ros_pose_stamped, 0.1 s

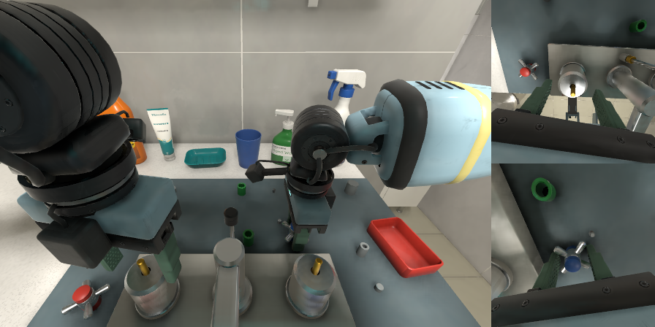R 464 -96 25, 0 0 -100, 100 -1 0, 44. L 347 123 127, 1 0 -100, -17 -99 0, 68. Base. Camera 220 0 361, 82 0 -58, 0 -100 0
right_pose: {position: {x: 0.4645, y: -0.0959, z: 0.0251}, orientation: {x: -0.709, y: -0.705, z: -0.003, w: 0.000}}
right_gripper: {position: 0.0443}
left_pose: {position: {x: 0.3467, y: 0.1234, z: 0.1273}, orientation: {x: 0.996, y: -0.085, z: 0.003, w: 0.000}}
left_gripper: {position: 0.0682}
base: {forward: 0.0000, left: 0.0000, turn_left: 0.000}

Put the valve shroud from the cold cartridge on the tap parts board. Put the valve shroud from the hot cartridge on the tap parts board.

right_pose: {position: {x: 0.4635, y: -0.0959, z: 0.0411}, orientation: {x: -0.709, y: -0.706, z: -0.003, w: 0.001}}
left_pose: {position: {x: 0.3466, y: 0.1235, z: 0.1273}, orientation: {x: 0.996, y: -0.085, z: 0.003, w: 0.000}}
